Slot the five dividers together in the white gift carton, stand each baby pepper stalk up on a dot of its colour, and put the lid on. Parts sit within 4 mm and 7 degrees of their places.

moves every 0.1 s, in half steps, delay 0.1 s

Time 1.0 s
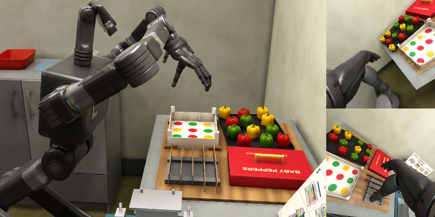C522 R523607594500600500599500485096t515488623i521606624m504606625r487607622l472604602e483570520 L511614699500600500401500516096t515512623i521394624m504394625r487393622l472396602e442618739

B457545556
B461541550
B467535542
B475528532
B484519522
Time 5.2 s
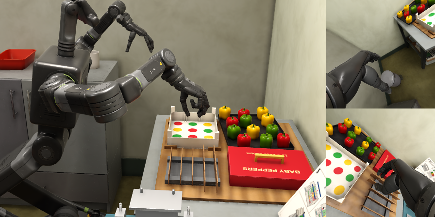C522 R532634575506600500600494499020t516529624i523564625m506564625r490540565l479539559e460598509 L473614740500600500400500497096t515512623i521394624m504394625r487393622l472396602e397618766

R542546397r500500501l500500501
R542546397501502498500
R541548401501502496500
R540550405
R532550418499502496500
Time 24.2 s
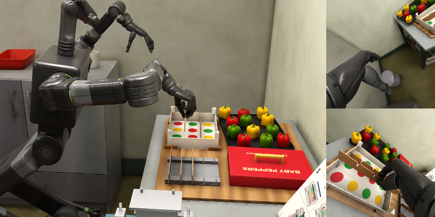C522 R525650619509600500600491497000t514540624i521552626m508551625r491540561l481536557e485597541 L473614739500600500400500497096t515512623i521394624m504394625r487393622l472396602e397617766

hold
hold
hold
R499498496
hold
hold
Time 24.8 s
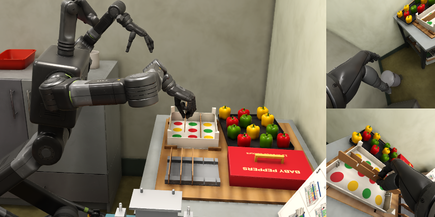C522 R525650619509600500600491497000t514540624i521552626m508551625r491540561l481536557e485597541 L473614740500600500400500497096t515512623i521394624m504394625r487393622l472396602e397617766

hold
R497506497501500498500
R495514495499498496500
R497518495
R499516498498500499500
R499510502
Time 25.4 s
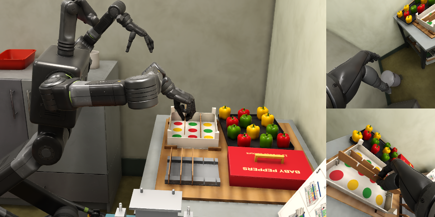C522 R525654619511599499599489498000t514540624i521552626m508551625r491540561l481536557e485599541 L473614740500600500400500497096t515512623i521394624m504394625r487393622l472396602e397617766

R499506504502500501500
R499504502504500499500
R499504498506500500500
R497504495504500499500
R498502493504500499500
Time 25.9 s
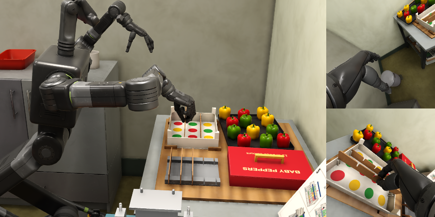C522 R525656619511599502599489497000t514540624i521552626m508551625r491540561l481536557e486601540 L473614740500600500400500497096t515512623i521394624m504394625r487393622l472396602e397617766

hold
hold
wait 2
R498500499
R498506499
R498512499
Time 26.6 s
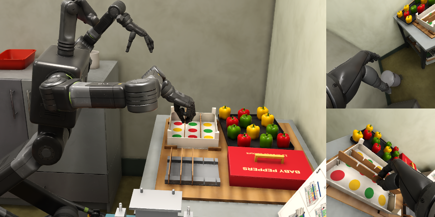C522 R525656619511599503599489497000t514540624i521552626m508551625r491540561l481536557e485602540 L473614740500600500400500497096t515512623i521394624m504394625r487393622l472396602e397617766

R499520498
R499526498e503508503
R499528498
R499526498
R499522498
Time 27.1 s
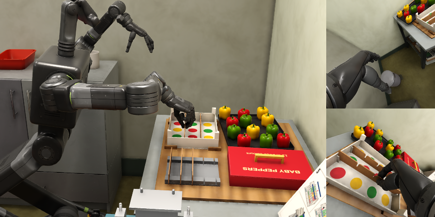C522 R525662619511599503599489497000t514540624i521552626m508551625r491540561l481536557e486604540 L473614740500600500400500497096t515512623i521394624m504394625r487393622l472396602e398618766

R499516498
R498508499
hold
hold
hold
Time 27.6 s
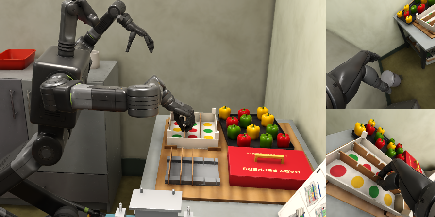C522 R525665619511599503599489497000t514540624i521552626m508552625r491540561l480536557e486606540 L473614740500600500400500497096t515512623i521394624m504394625r487393622l472396602e398618766

R499498498t502513495i499493497m499495497l500500501
Rt500499500i500499500m500499500l500500501
Ri500501500m500501500l501500500
Rt500499500i500502500m500502500l501500500
Rt500499500i499502500m500502500
Rt500498500i499503500m500503500
Rt500491500i500511500m500509500r500500502l500501501
R501496498t500491500i502513500m500511500r500500503l499501500
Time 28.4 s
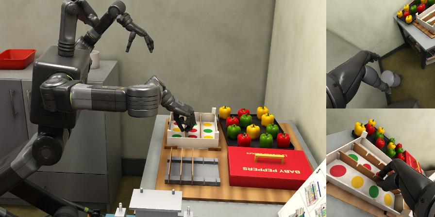C522 R525665619511599503599489497004t514536624i520555626m508555625r491540561l480536557e486606540 L473614740500600500400500497096t515512623i521394624m504394625r487393622l472396602e398618766

R501480498t501494500i502509499r499501503l499501500
R499458496m499504500r499500503l500501500
R498432483i502500500e486462482
R500418463r500500502l500501501e474454464
R502426430e459464437
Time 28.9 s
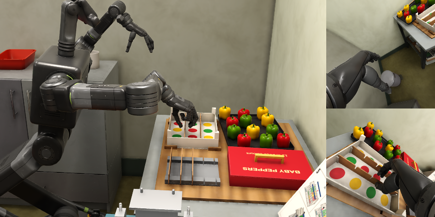C522 R525656617511599503599489497022t515529624i523566625m507565625r490540565l479537558e484600537 L473614740500600500400500497096t515512623i521394624m504394625r487393622l472396602e397618766

R502448399498500501500e444482415
R503472381l500501501e433500403
R504480377e422506403
R504492377499500502500e418514410
R506494377498500501500e416516420
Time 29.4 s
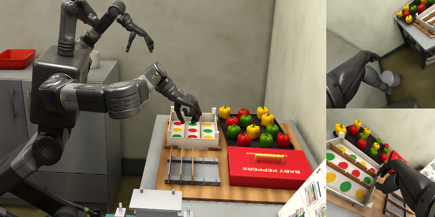C522 R526646592510599502599490497022t515529624i523565626m507566625r490541566l479538559e466599514 L473614739500600500400500497096t515512623i521394624m504394625r487393622l472396602e397618766

R505500379
R504502377
R503510379498502501500
R504514383
R506524400
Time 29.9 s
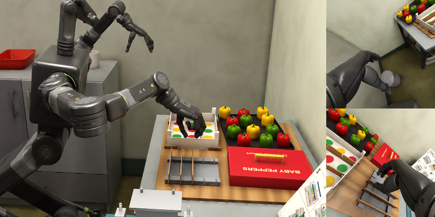C522 R527647562509600500600491497022t515529624i523565626m507566625r490541566l479539559e446606500 L473614739500600500400500497096t515512623i521394624m504394625r487393622l472396602e397617766

R504532424
R502534453
R499530479
R500518494
hold
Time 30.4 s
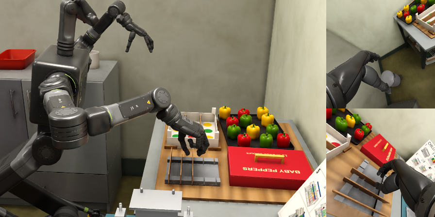C522 R527655548509600500600491497022t515529624i523565626m507566625r490541566l479539559e439609496 L473614739500600500400500497096t515512623i521394624m504394625r487393622l472396602e397617766

hold
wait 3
R501498502
hold
hold
hold
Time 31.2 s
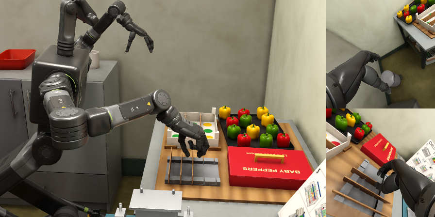C522 R527655548509600500600491497022t515529624i523565626m507566625r490541566l479539559e439609496 L473614739500600500400500497096t515512623i521394624m504394625r487393622l472396602e397617766

R500512500t500504500i500495500m500496500
R500524500
R500536500i500494500m500496500
R500536500t500503500i500494500m500495500
R500532500t500503500i500494500
R500522500t500503500i500494499m500495500
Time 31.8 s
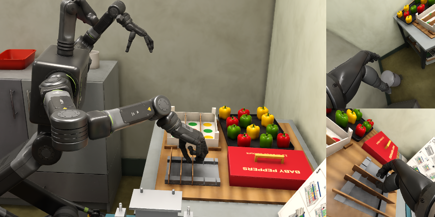C522 R528662548509600500600491497011t515533624i524558626m507560625r490541566l479539559e440611497 L473614739500600500400500497096t515512623i521394624m504394625r487393622l472396602e397617766

R499512498t500503500i500494499m500495500
Rt500504500i500495500m500495500
Rm500495500
Rt500503499i499498499m500499499
R500500500t501512495i498494496m499495497r500500498l500501498
